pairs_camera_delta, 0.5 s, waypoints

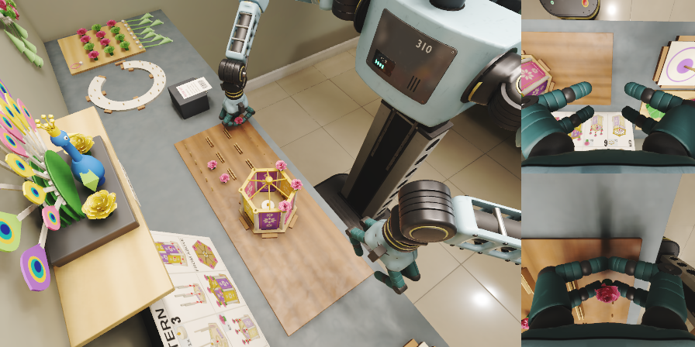R -86 -186 1055, 0 56 83, 84 -45 30, 0, tips 19 -6 108, 19 6 108, -19 12 108, -19 -14 108. L 226 176 578, 0 56 83, 53 70 -47, 36, tips 19 26 110, 19 -26 111, -19 -26 110, -19 26 110. Base. Camera 789, 0 -56 -83

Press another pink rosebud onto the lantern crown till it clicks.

R: position x=+20 y=+54 z=-109 rotation rx=+0.0 ry=-4.1 rz=-6.0 thumb thumb_x=+0 thumb_y=+0 thumb_z=+1 index index_x=+0 index_y=+1 index_z=+0 middle middle_x=+0 middle_y=-1 middle_z=+0 ring ring_x=+0 ring_y=+1 ring_z=+0 | L: position x=+0 y=+1 z=+0 grip=-1 thumb thumb_x=+0 thumb_y=+0 thumb_z=+0 index index_x=+0 index_y=-1 index_z=+0 middle middle_x=+0 middle_y=+0 middle_z=+0 ring ring_x=+0 ring_y=+0 ring_z=+0
